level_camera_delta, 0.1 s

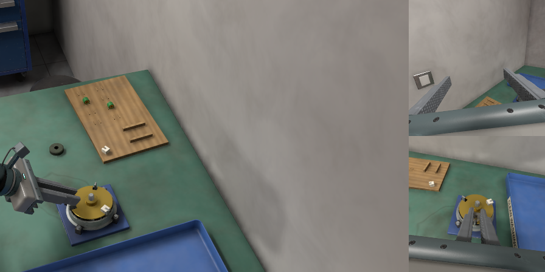R -185 1124 875, 70 63 34, 44 -1 -90, 15. L -418 759 1376, 95 7 -30, -30 -6 -95, 128. Camera 1222, 8 71 70, 99 -12 0

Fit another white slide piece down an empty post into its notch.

R500502500500501500494 L500500500500500500500
